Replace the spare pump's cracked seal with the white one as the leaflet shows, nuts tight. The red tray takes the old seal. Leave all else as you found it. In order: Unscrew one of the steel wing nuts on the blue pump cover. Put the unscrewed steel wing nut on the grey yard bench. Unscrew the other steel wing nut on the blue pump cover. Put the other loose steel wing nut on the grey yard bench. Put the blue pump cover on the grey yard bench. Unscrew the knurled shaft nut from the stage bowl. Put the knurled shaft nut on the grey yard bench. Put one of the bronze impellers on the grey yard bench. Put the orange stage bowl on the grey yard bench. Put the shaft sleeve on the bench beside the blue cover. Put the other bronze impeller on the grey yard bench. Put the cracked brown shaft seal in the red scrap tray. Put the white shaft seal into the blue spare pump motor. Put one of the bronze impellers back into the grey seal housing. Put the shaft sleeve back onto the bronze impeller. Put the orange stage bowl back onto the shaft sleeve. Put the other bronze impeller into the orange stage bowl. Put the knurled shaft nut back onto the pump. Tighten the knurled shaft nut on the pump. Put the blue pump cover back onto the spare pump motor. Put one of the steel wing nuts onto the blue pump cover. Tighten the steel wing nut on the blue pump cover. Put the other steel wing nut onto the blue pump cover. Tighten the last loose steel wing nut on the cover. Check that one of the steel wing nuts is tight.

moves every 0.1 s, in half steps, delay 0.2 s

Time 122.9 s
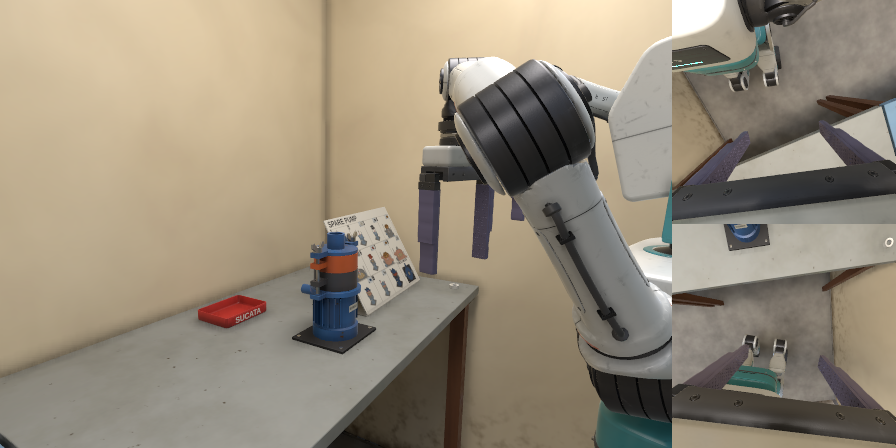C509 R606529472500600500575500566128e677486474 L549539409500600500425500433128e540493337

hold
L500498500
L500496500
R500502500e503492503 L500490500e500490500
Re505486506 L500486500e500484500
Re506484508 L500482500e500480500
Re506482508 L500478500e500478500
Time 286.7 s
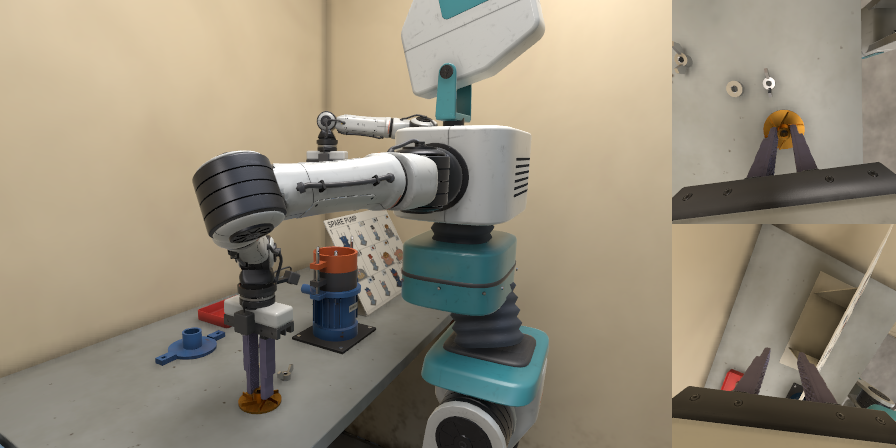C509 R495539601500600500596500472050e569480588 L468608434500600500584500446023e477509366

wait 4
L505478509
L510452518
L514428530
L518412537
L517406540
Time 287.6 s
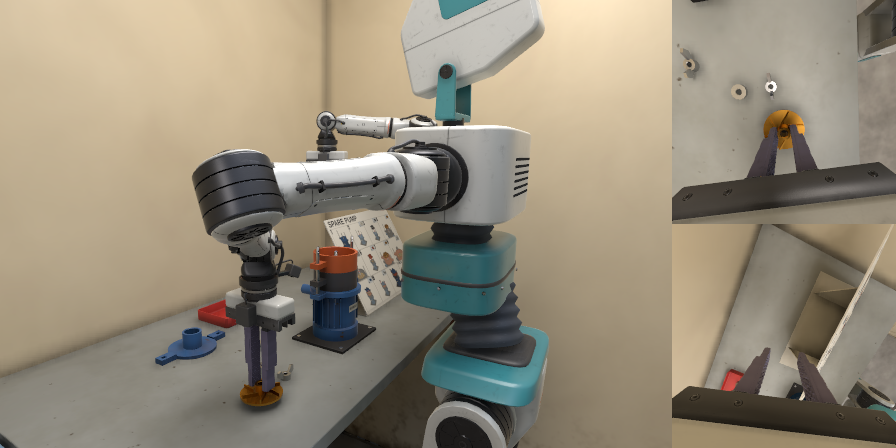C509 R495539601500600500596500472050e569480588 L469601437500600500584500446023e477508367

L517406540500500500500
L517406540e480460529
L519406539
L517406540
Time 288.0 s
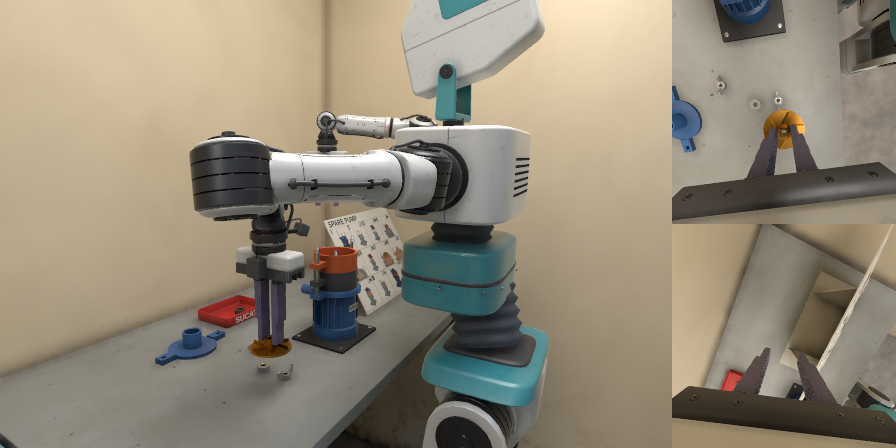C509 R495539601500600500596500472050e569481588 L473581445500600500584500446023e473501372

L519406542
L519406542
L521410545
L524418555
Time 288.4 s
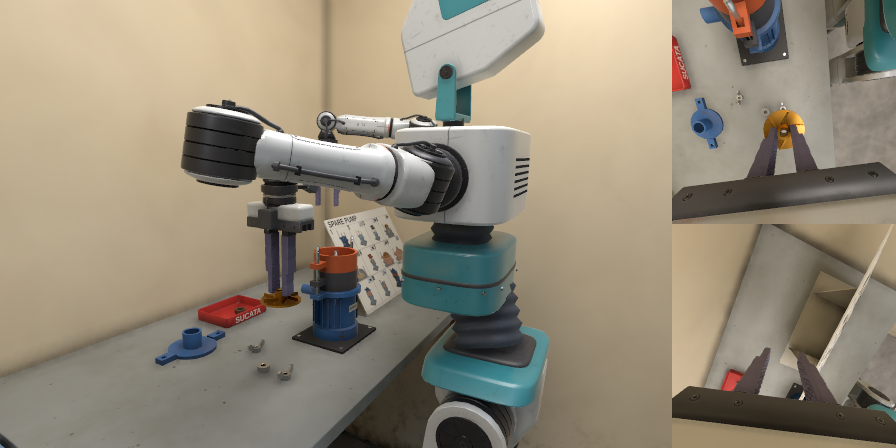C509 R495539601500600500596500472050e569481588 L478557455500600500584500446023e468492381

L530430568e485442577
L535450580e488444590
L541468588e490454598
L542486592e494466603
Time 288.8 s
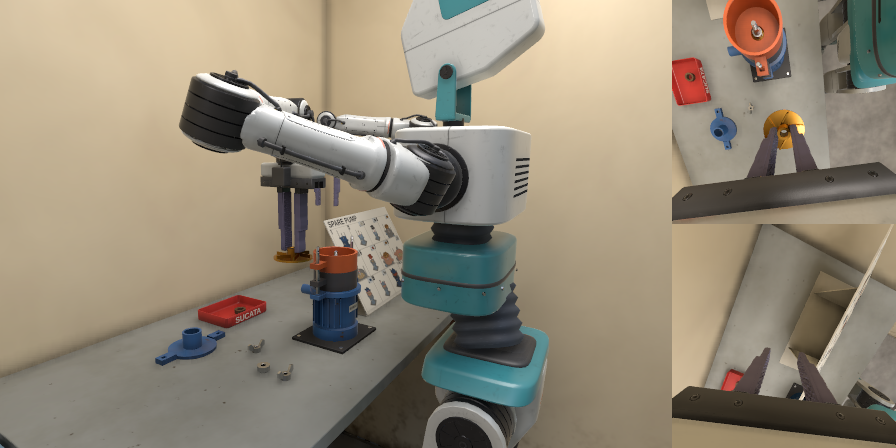C509 R495539601500600500596500472050e569480588 L484542470500600499584500446023e465480398

L542496595e501474605
L543502594e508482605
L543508594e513488601
L539522589
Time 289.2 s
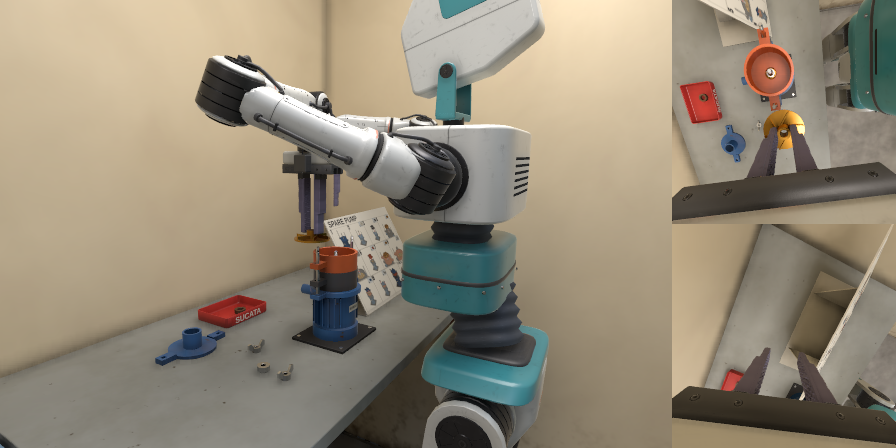C509 R495539601500600500596500472050e569481588 L492540488500600499584499446023e465473421

L535534580
L527538561
L517534540
L505520519
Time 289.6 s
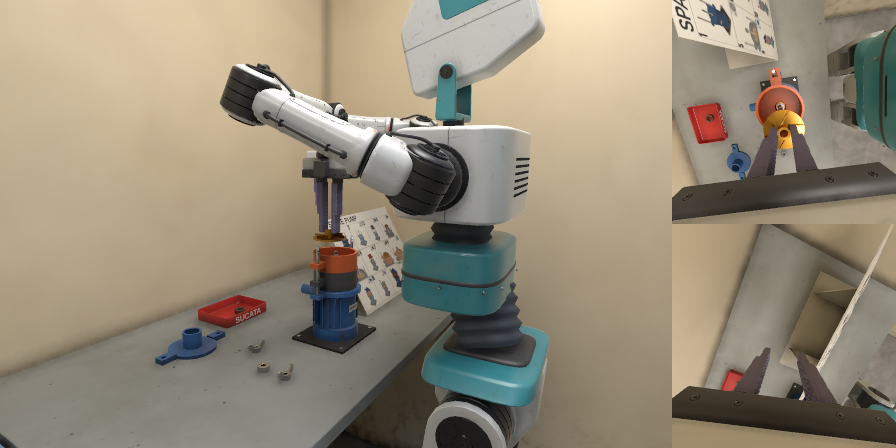C509 R495539601500600500596500472050e569480588 L501546506500600499584499446023e468475441

hold
L500498500
hold
L500498500
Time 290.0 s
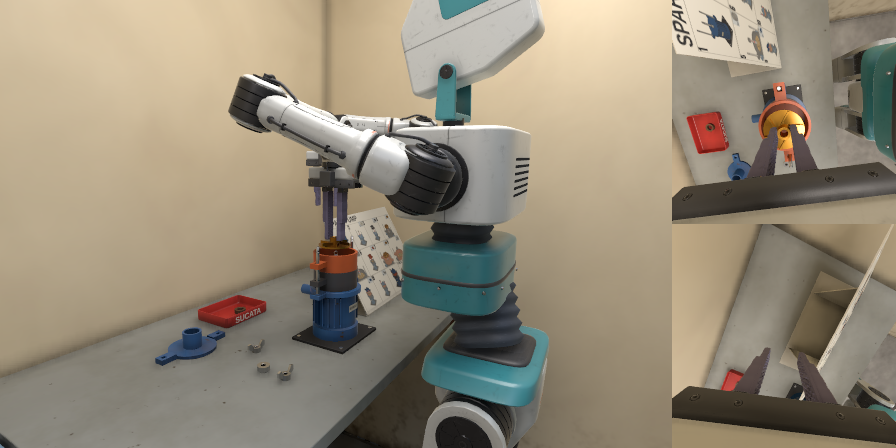C509 R495539601500600500596500472050e569480588 L502549510500600500584500446023e468476443

hold
hold
L499498498
hold
hold
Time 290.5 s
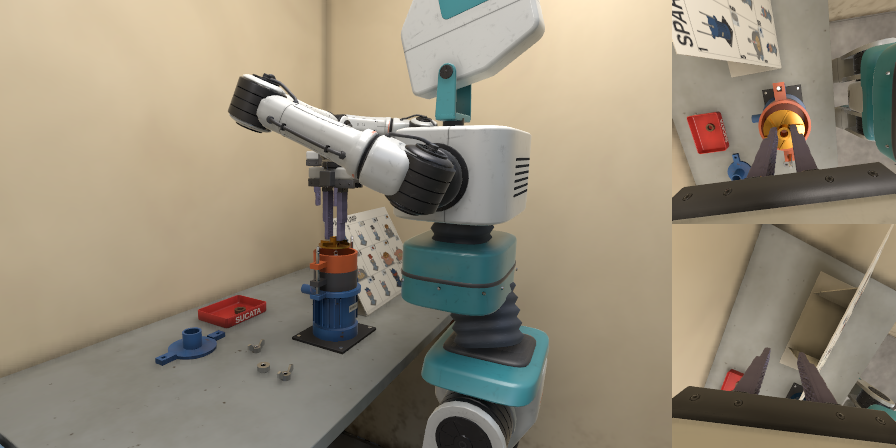C509 R495539601500600500596500472050e569480588 L502549510500600500584500446023e468476443

hold
L502510499
L502520499
L502522499
L502522499
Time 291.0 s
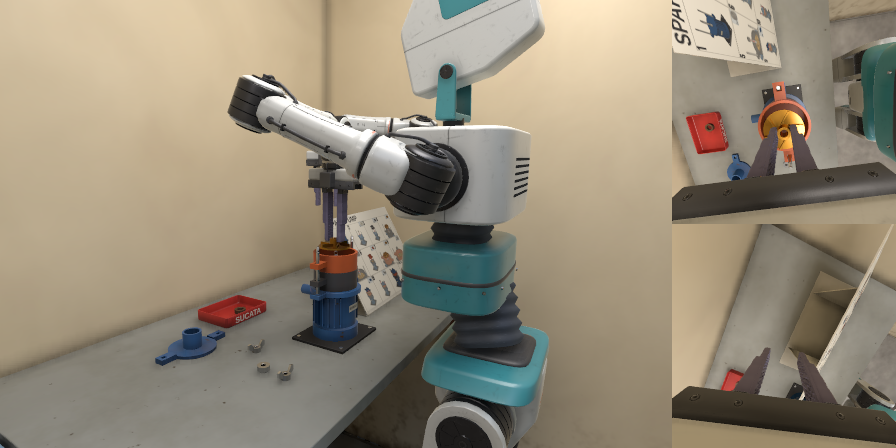C509 R495539601500600500596500472050e569480588 L502552510500600500584500446023e468477443

L500530500
L500536500
L500530500
L497522500
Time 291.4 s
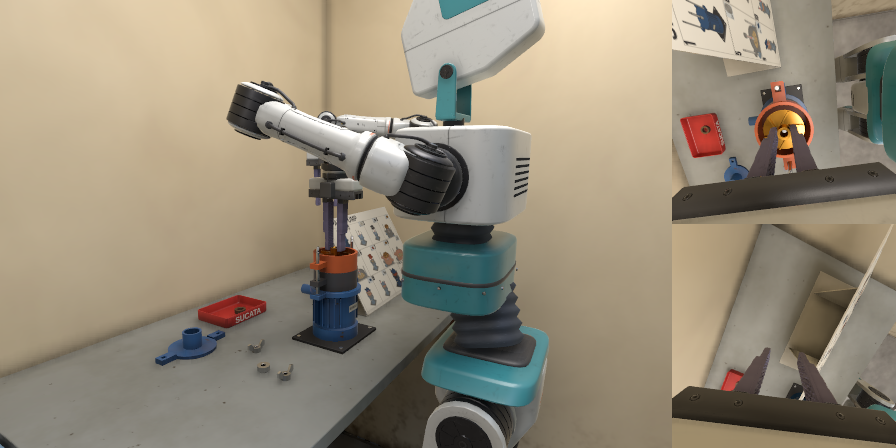C509 R495539601500600500596500472050e569480588 L503558510501600500584500446023e467480444

L497510500
hold
hold
L496504498498500501518
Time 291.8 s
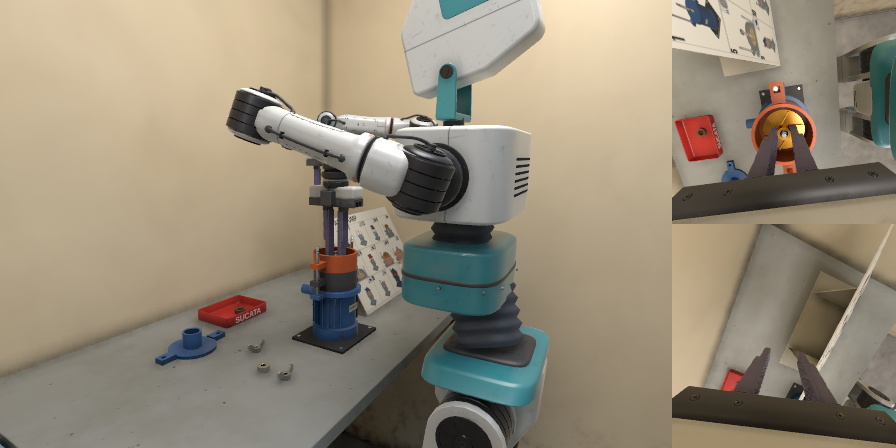C509 R495539601500600500596500472050e569480588 L503561510500600500584500446023e467481445

hold
hold
L499502498
L502494499
L501474502
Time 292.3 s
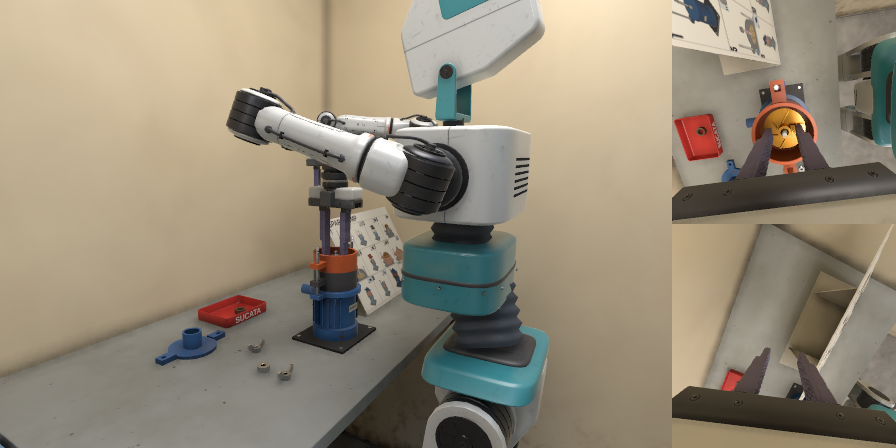C509 R495539601500600500596500472050e569481588 L502561509500600500584500446041e467481445

L500452500e508472491
L494438492500496500500
L484438480500492500503
L468460461500484500500
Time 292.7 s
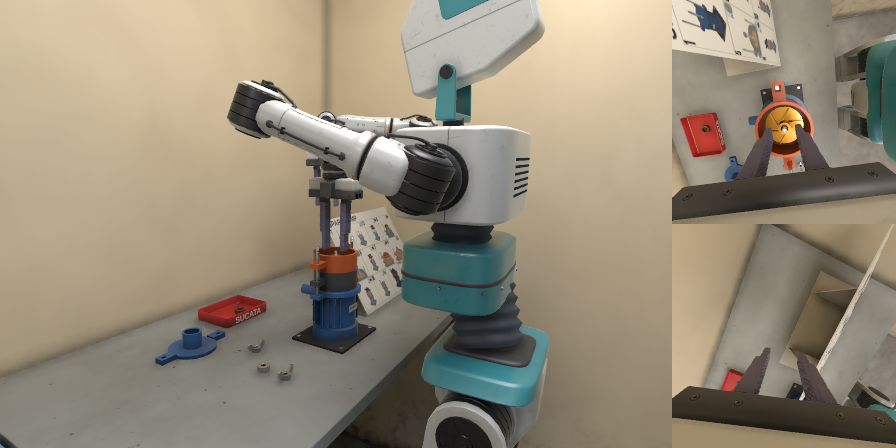C509 R495539601500600500596500472050e569481588 L501550508500600500585500448041e468476443

L455484441500476500500
L442494426500470500500
L435498421500466500500
L437510423499464498500e491508407
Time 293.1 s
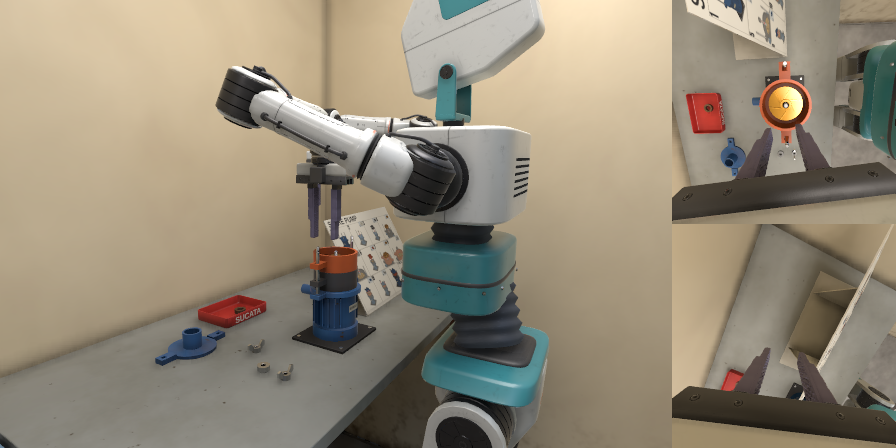C509 R495539601500600500596500472050e569481588 L491546495500600501594501465044e465475427

L442528429497464500500
L453556443498464501500
L463580455498464501500
L470592463498466501500
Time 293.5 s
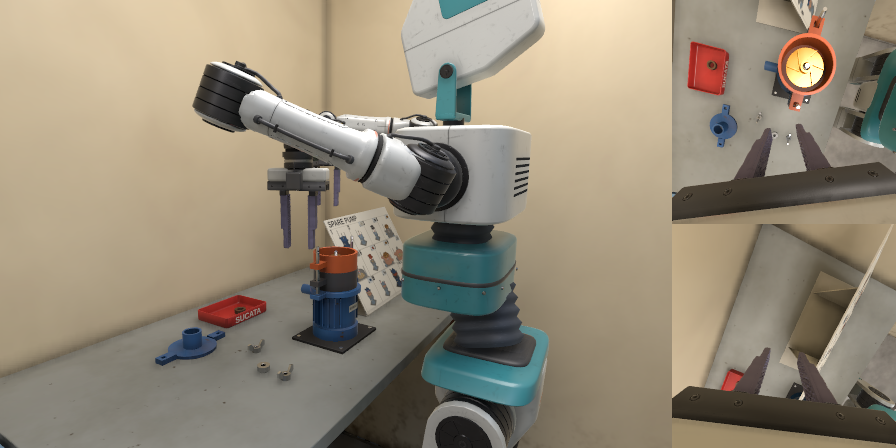C509 R495539601500600500596500472050e569480588 L479555481500600500600500492044e463479409

L471594464500466500500
L471596464500466500500
L472596463500466500500e497538474
L471594464500464500500
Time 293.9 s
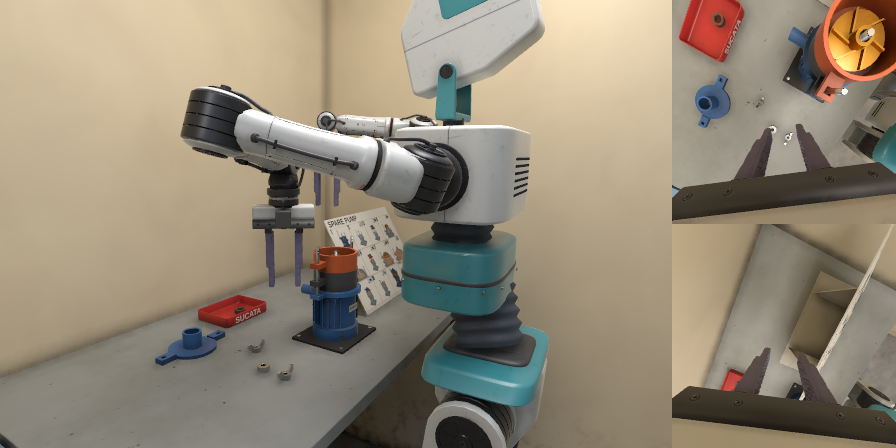C509 R495539601500600500596500472050e569480588 L474574474500600500599500515044e461490401

L472592466501466502500
L473588467500468503500
L476580471498470501500
L481560477500478500500
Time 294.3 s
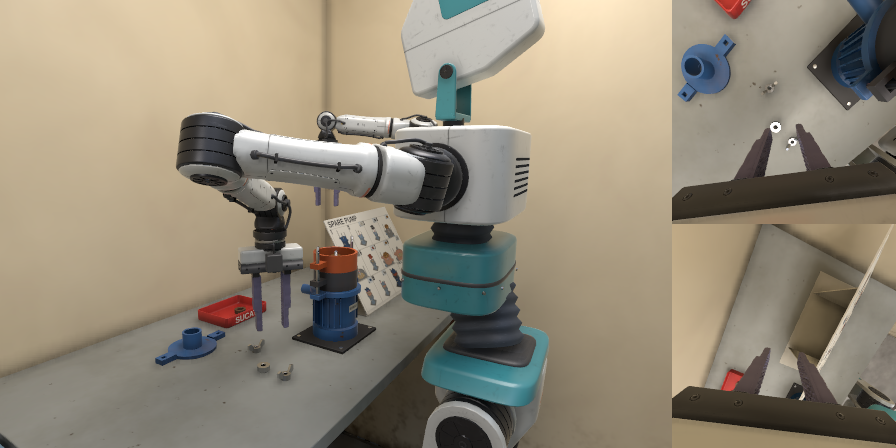C509 R495539601500600500596500472050e569480588 L468594466500600500592500540044e461499397

L487540485501486502500
L494518492
hold
L500500500500500500500
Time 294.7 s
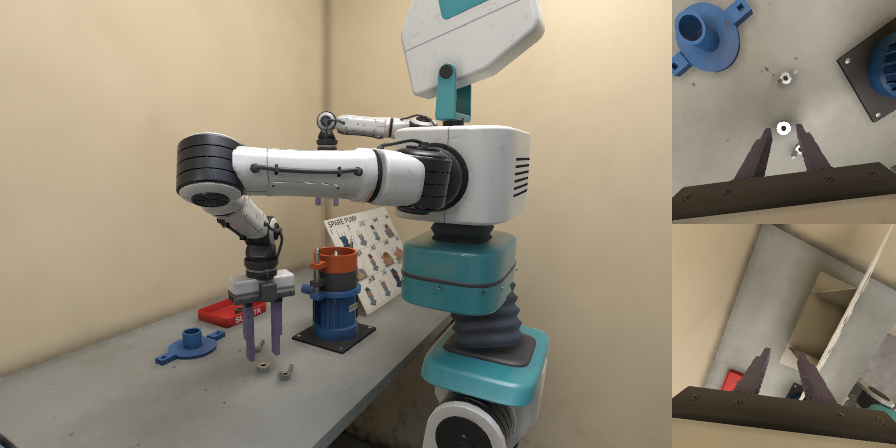C509 R495539601500600500596500472050e569480588 L465604462500600500586500551044e461503395

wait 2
L500510503
L500522503
L498524501e496504508
L500522500
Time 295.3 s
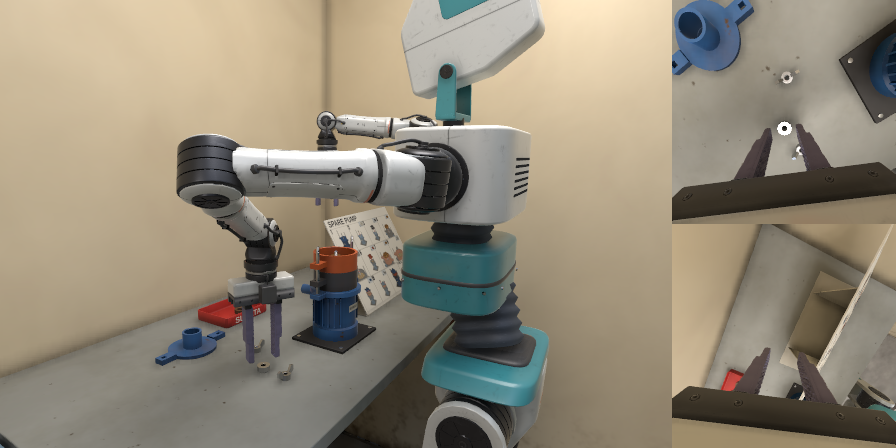C509 R495539601500600500596500472050e569480588 L465606463500600500586500551044e460505396

L500516500
L500512500500500500460
L498506501500500500460
L500502500500500500460
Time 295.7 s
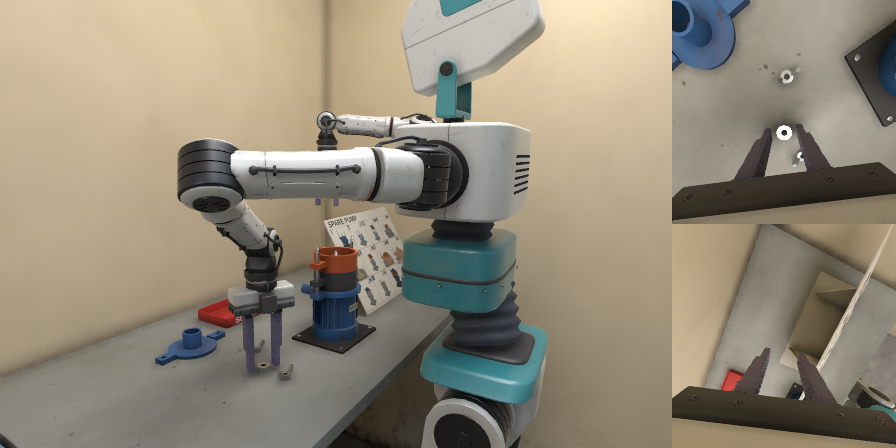C509 R495539601500600500596500472050e569480588 L464610463500600500586500551044e460506398

L500500500500500500462
hold
hold
hold
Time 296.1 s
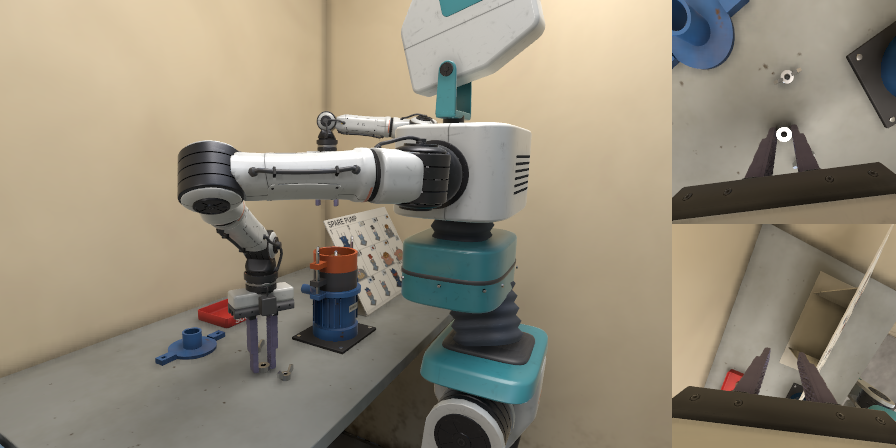C509 R495539601500600500596500472050e569480588 L464610463500600499586500551027e460506398

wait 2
L506482508500494500500
L511458514500486500500
L519432523500478500500
L524414529500472500500
L527404533500470500500
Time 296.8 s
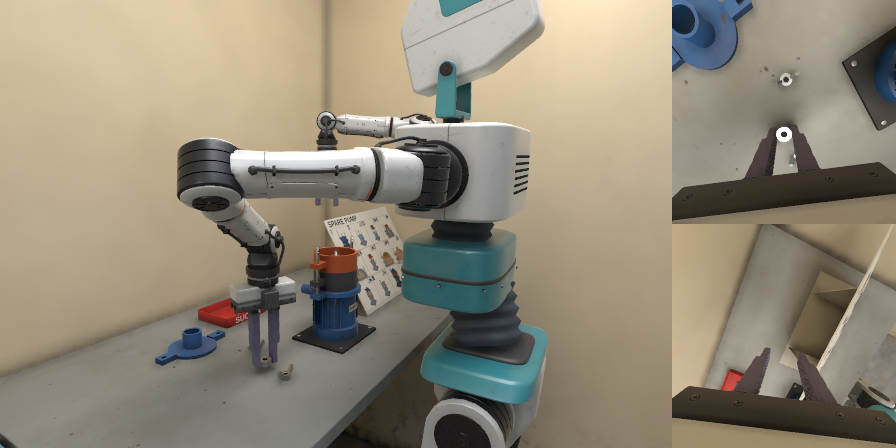C509 R495539601500600500596500472050e569480588 L466604465500600500582500557027e460503398

L528402534500468500500e501450520
L529400536499468498500e502446527
L529398536499468498500e503448526
L529400536499468498500e504450527
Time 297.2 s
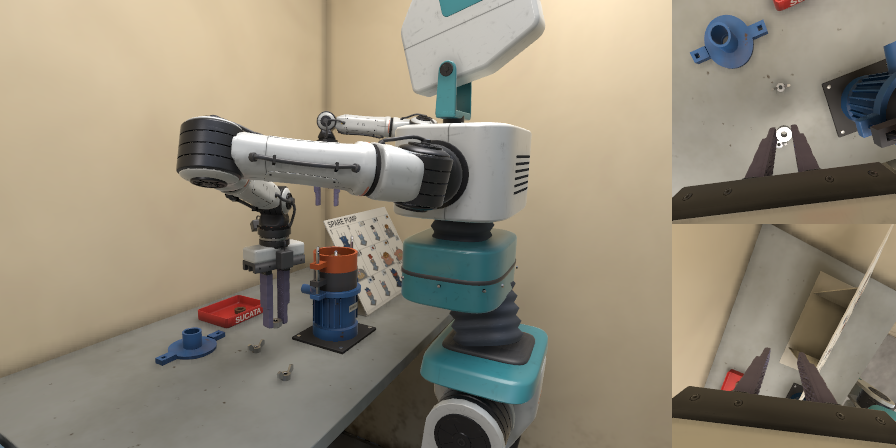C509 R495539601500600500596500472050e569480588 L472583472499600500566500575027e460492402

L528400534499468498500e508448529
L528400534500468500500e511446530
L530402537500466500500e515446534
L538414546500466500500e516448549
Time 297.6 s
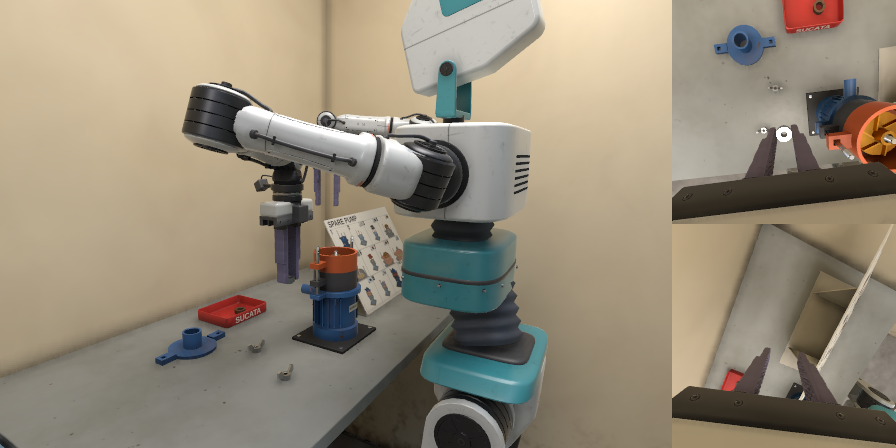C509 R495539601500600500596500472050e569480588 L478561480500600500546500589027e462481408

L547434557499466498500e518452563
L555466571499466498500
L563498580502466499500
L562526579503468500500
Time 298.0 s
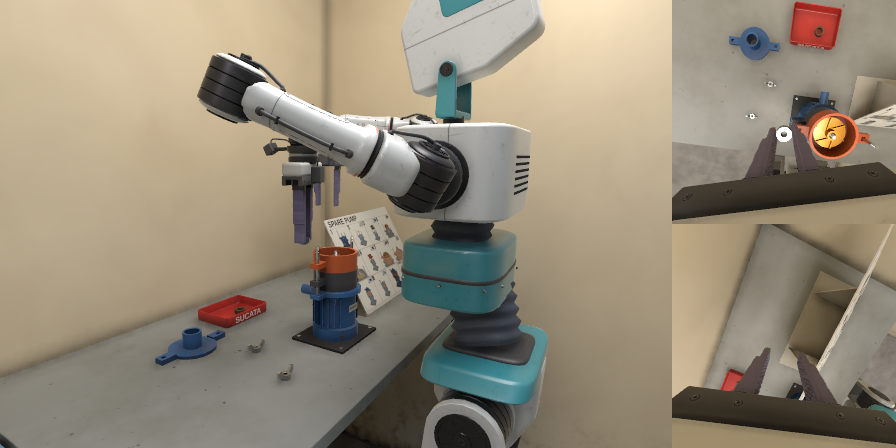C509 R495539601500600500596500472050e569480588 L487544491500600499522501598027e466470422

L556540568503470500500
L540538550502478499500
L525528534502486499500
L511514517
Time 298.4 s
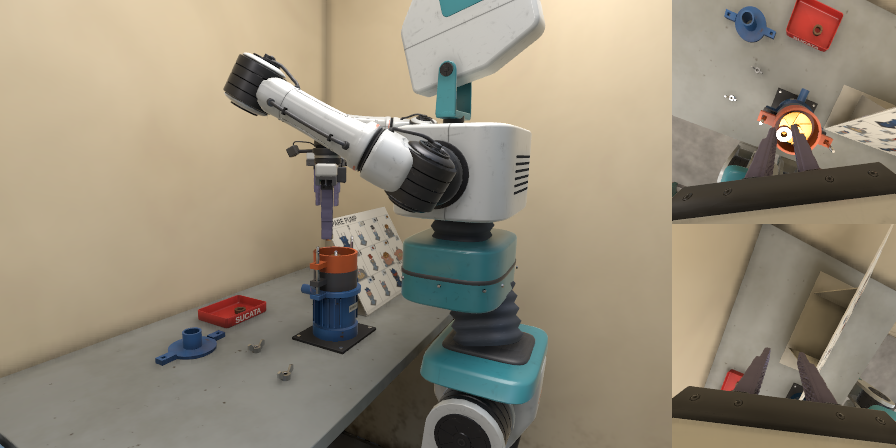C509 R495539601500600500596500472050e569480588 L500549507500600499498501600027e470470441

hold
L499500498
L499500498500498500500
hold
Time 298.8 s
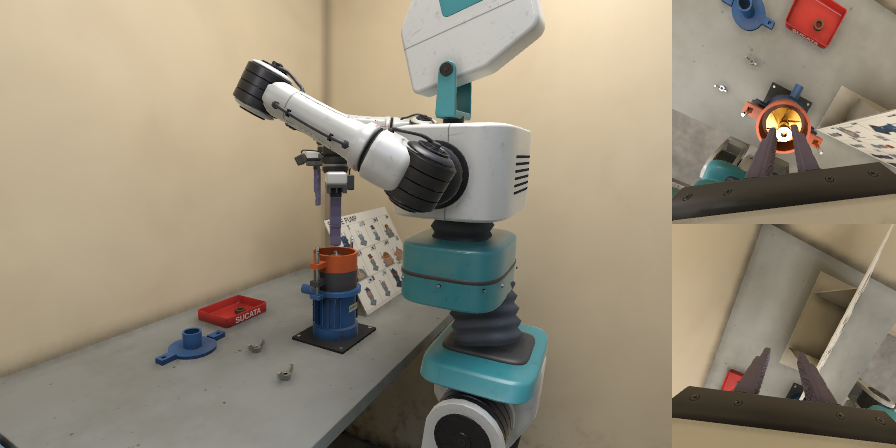C509 R495539601500600500596500472050e569480588 L502552510500600500494500600027e471470443

hold
L500510500
L500522500
L500524500
